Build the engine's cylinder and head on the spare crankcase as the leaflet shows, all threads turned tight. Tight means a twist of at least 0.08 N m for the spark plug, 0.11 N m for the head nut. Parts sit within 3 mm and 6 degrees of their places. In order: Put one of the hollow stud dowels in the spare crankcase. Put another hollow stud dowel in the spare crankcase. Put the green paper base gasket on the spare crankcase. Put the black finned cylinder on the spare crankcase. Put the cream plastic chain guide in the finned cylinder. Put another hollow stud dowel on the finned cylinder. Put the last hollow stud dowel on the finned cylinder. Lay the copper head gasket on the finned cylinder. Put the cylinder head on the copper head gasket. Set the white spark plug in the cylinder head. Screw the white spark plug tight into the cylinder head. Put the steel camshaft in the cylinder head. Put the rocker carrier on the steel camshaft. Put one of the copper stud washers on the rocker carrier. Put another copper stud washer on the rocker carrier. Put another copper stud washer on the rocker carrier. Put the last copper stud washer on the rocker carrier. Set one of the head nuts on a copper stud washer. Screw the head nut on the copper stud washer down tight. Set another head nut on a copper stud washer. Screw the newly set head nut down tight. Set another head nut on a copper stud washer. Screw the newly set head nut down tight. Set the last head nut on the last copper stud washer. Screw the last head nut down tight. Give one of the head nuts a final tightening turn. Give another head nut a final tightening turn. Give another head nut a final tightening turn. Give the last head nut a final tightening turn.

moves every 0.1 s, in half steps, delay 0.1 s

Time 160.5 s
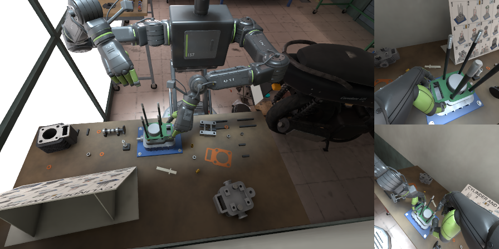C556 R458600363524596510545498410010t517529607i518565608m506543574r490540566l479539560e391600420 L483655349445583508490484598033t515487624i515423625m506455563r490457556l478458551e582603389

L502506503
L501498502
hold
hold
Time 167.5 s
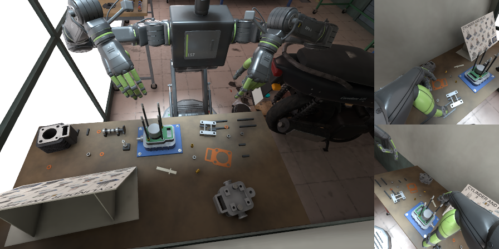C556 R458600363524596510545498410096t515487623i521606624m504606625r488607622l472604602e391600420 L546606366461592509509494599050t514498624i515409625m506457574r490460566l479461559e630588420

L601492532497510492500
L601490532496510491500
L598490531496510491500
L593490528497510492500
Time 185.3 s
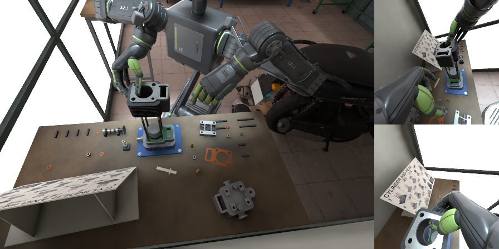C556 R457597347517577439402517493017t518530624i520561625m503563625r487564621l472559609e425576432 L514602349485596522581499559050t514498624i515409625m506457574r490460566l479461559e601599369

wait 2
Rt510546473i500475489l501499499
R498490504
R496490505
hold
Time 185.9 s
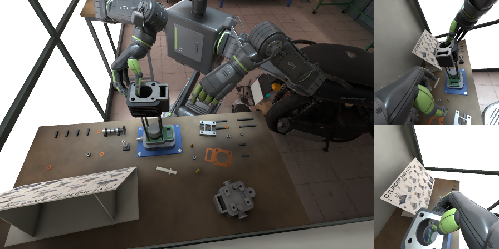C556 R457597346517577439402517493017t518530624i521561625m503563625r487564621l472559609e425576432 L514602349485596522581499559050t514498624i515409625m506457574r490460566l479461559e601599368

hold
Ri498474488m501488495l500499500
hold
R501496504498498497500
R503504508495494496500
R504508509495492496500
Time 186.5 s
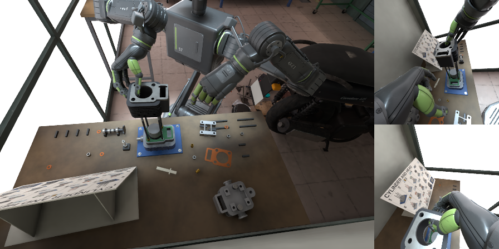C556 R457598346518577438402517492017t518530624i522561625m504563625r487564621l472559609e425577433 L514602349485596522581499559050t514498624i515409625m506457574r490460566l479461559e601599368

R504506509496492498500
R505502506496494498500
R502498506
hold
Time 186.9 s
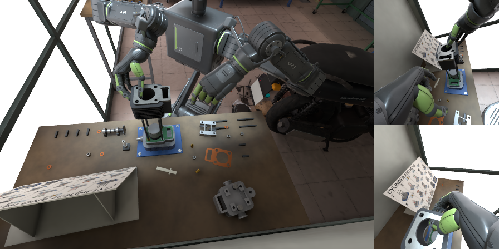C556 R459601347520575437402515486017t518530624i522561625m504563625r487564621l472559609e422579433 L514602349485596522581499559050t514498624i515409625m506457574r490460566l479461559e601599368

Rt508546474m501488495l499499500
hold
hold
R498492507
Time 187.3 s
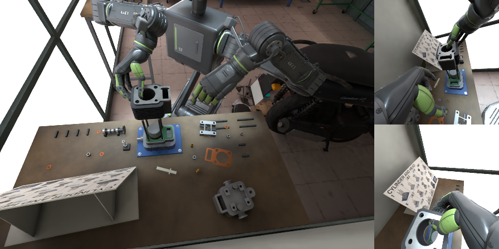C556 R459601347520575437402515486017t518530624i522561625m504563625r487565621l471559609e422579433 L514602349485596522581499559050t514498624i515409625m506457574r490460566l479461559e601599368

R498496507499502496500r501492497l501500500
R498500507
R499500506
R499500506
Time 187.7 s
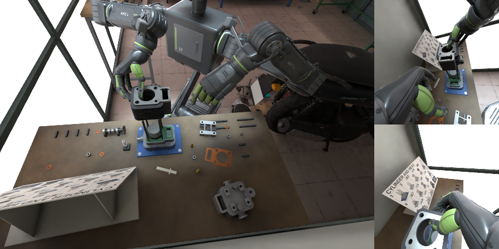C556 R458602347520575437402516487017t517530624i522561625m504563625r487565621l471560609e422580433 L514602349485596522581499559050t514498624i515409625m506457574r490460566l479461559e601599368

R499502506r501492497l500498500
R499502506
R499502506
R499502506l501500500
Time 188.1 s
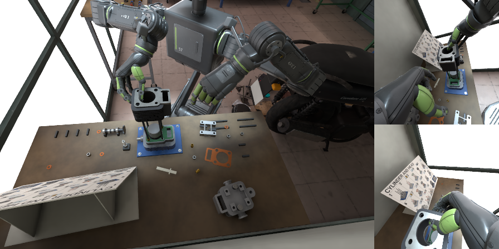C556 R458604347520575437402516487017t518530624i522561625m504563625r488565621l471559610e421581433 L514602349485596522581499559050t514498624i515409625m506457574r490460566l479461559e601599368

R499500506
R499496506
hold
hold
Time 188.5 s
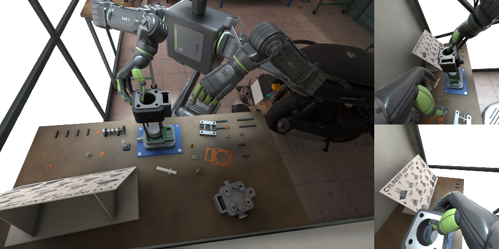C556 R458606347520575437402516487017t518530624i522561625m504563625r488565621l472560610e421582433 L514602349485596522581499559050t514498624i515409625m506457574r490460566l479461559e601599368

R498492507t504547473i498475489r500495499l501499499
R498496507
R499504506
R500518507l502497499
R499530508
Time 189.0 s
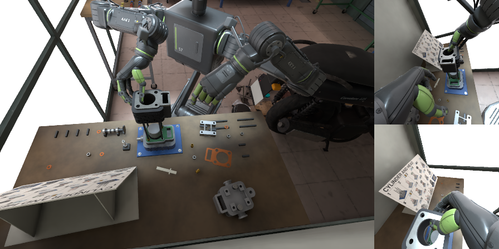C556 R458607347520575437402516488017t515531624i518562625m504564625r487565621l471560609e420583433 L514602349485596522581499559050t514498624i515409625m506457574r490460566l479461559e601599368

R499538508
R499542508
R500546510
R499544508500500500500
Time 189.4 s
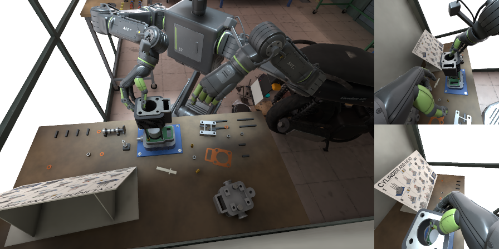C556 R458616347520575437402516488017t515530624i518562625m504564625r487565621l472560609e419587432 L514602349485596522581499559050t514498624i515409625m506457574r490460566l479461559e601599368

R500540507
R500534507499500498500
R500526507499500498500
R500516507
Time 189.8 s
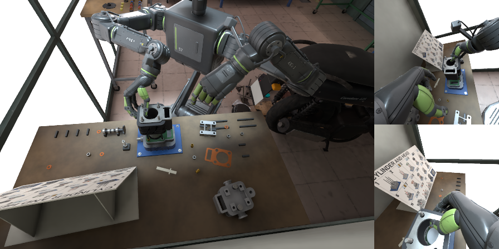C556 R458626346519575436402514488017t515530624i518562625m504564625r487565621l472560609e418593430 L514602349485596522581499559050t514498624i515409625m506457574r490460566l479461559e601599368

R500504507499500498500
hold
hold
hold
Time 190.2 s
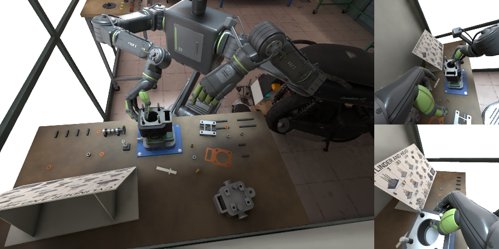C556 R458630346517575436402513488017t515530624i518562625m504564625r487565621l472560609e418595430 L514602349485596522581499559050t514498624i515409625m506457574r490460566l479461559e601599368

R500492507
R500498507
R500504507
R500510507
R500514507
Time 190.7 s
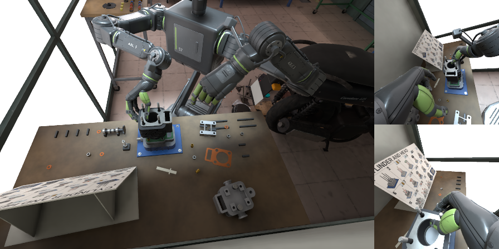C556 R458631346517575436402513488017t515531624i518562625m504564625r487565621l472560609e418595430 L514602349485596522581499559050t514498624i515409625m506457574r490460566l479461559e601599368

R500516507
R500514507
R500514507
R500512507
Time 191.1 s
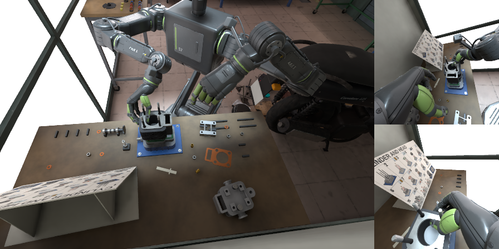C556 R458636346518575436402513488017t515531624i518562625m504564625r487565621l472560609e418598429 L514602349485596522581499559050t514498624i515409625m506457574r490460566l479461559e601599369

R500508507
R500502507
hold
hold
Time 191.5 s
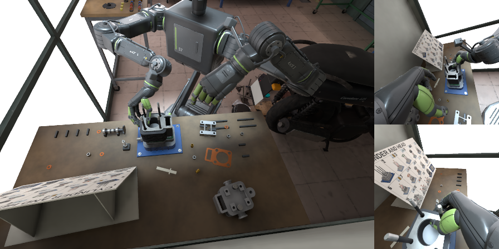C556 R458639346517575436402513488017t515531624i518562625m504564625r487565621l472560609e418600429 L514602349485596522581499559050t514498624i515409625m506457574r490460566l479461559e601599369

hold
R500492507
R500496507
R500500507
R500502507
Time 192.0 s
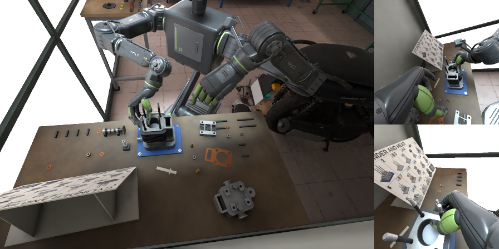C556 R458640346517575436402513488017t515531624i518562625m504564625r487565621l472560609e418601429 L514602349485596522581499559050t514498624i515409625m506457574r490460566l479461559e601599369

R500502507
R500504507
R500504507
R500504507
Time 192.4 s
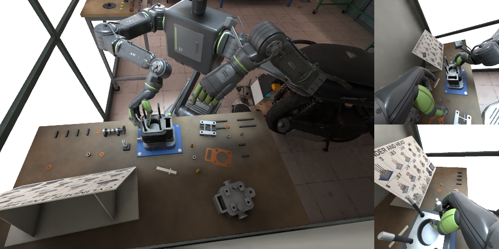C556 R458642346518575436402513488017t515531624i518562625m504564625r487565621l472560609e417602429 L514602349485596522581499559050t514498624i515409625m506457574r490460566l479461559e601599369

R500504507
R500502507
R500502507
R500504507
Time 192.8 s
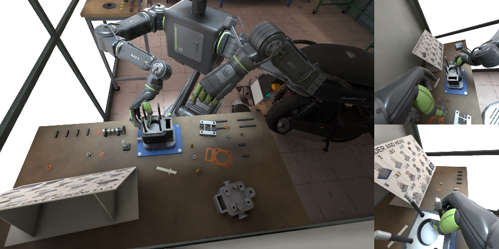C556 R458643346518575436402513488017t515531624i518562625m504564625r487565621l472560609e417603429 L514602349485596522581499559050t514498624i515409625m506457574r490460566l479461559e601599368

hold
Rr501494499l501499500
hold
R498492504499500496500
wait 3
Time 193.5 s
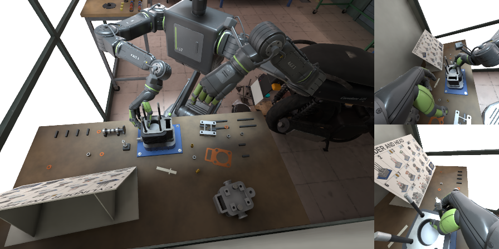C556 R458643346518575436402514489017t515531624i518562625m504564625r487565622l472560609e417603429 L514602349485596522581499559050t514498624i515409625m506457574r490460566l479461559e601599368

R499492506499500496500
hold
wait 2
Rt506545475l501498500
R500498503498500501500t502523492i502488496m500494498r500497499l501499500
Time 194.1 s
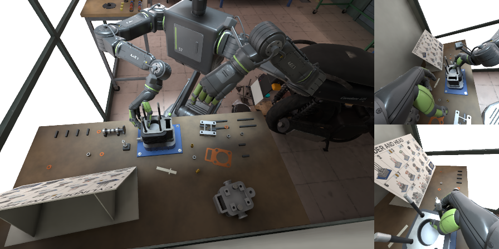C556 R458643346518575436402514489017t515531624i518562625m504564625r487565622l472560609e417603429 L514602349485596522581499559050t514498624i515409625m506457574r490460566l479461559e601599368

Rt500499500i500501500m500501500r500501500l500501500
Rt500498500i499502500m500502500r500503500l500503500
Rt500496500i499504500m500504500r500505500l500503500
Rt500492499i500508500m500509500r500508500l500510500
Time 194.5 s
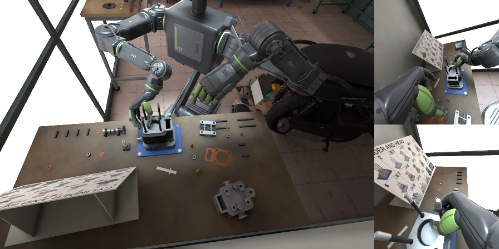C556 R458643346517574435401513489021t515528625i518564625m504565625r487566622l471561609e417603429 L514602349485596522581499559050t514498624i515409625m506457574r490460566l479461559e601599368

Ri502509500m500507500r500504500l500510500
Rt500496500i503505500m500502500l501509500
Rt500500501i503501500l501504500
hold
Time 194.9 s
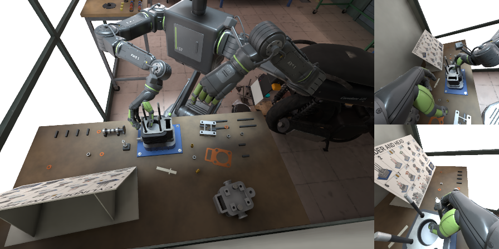C556 R458643346518574435402514489036t515521624i519572625m504572625r487572622l471572609e417604429 L514602349485596522581499559050t514498624i515409625m506457574r490460566l479461559e601599368

Rt500502500i501499500
hold
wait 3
R501494504
R502490506501500502500
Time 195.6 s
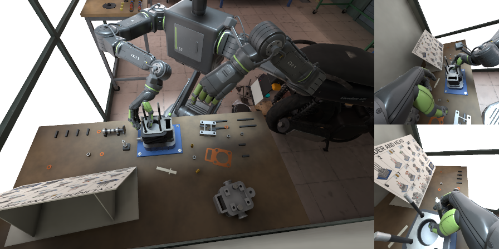C556 R458643346518574436402514489033t515523624i521571625m504571625r487572622l472573609e417604429 L514602349485596522581499559050t514498624i515409625m506457574r490460566l479461559e601599368

R502470509
R501446514
R497430530
R494424549e484454522
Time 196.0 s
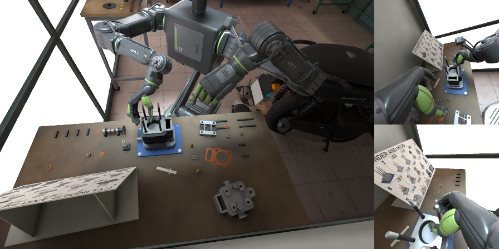C556 R459635348517575436402513489033t515523624i521571625m504571625r487572622l472573609e417601429 L514602349485596522581499559050t514498624i515409625m506457574r490460566l479461559e601599368

R491420559e480450527
R493418558e485454526
R495420544
R498428521501500502500
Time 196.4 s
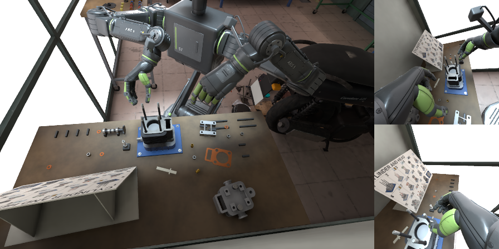C556 R458618360517575436402513489033t515523624i521571625m504571625r487572622l472573609e413591435 L514602349485596522581499559050t514498624i515409625m506457574r490460566l479461559e601599368

R499438506e509460508
R501454502e510454513
R500472503e507464512
R498486504
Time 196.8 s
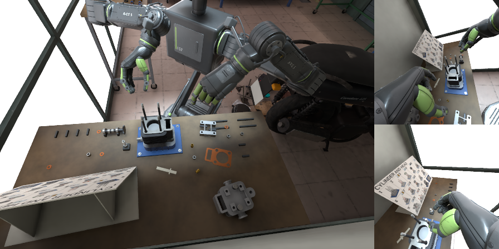C556 R458607361517575436401513489033t515523624i521571625m504571625r487572622l472573609e414582438 L514602349485596522581499559050t514498624i515409625m506457574r490460566l479461559e601599368

hold
hold
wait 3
R500500503
R501500502
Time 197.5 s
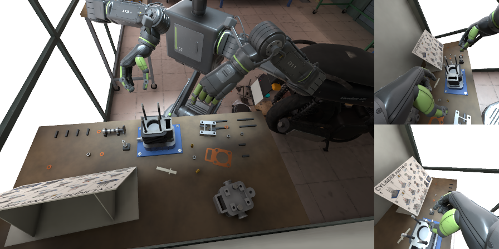C556 R458606361517575436401513489033t515523624i521571625m504571625r487572622l472573609e414580439 L514602349485596522581499559050t514498624i515409625m506457574r490460566l479461559e601599368

R501500502
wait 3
Li500499500
Lt500504501i500495501
Lt500509500i500490500
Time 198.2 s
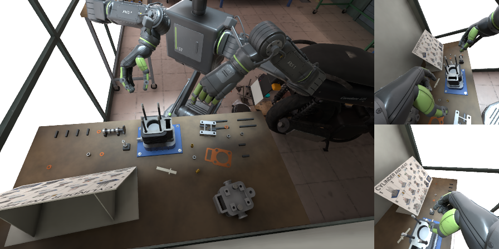C556 R458607361517575436401513489033t515523624i521571625m504571625r487572622l472573609e415580439 L514602349485596522581499559051t514498624i515408625m506457574r490460566l479461559e601599368

Lt501512499i501488499
Lt501510498
Li500496499
hold
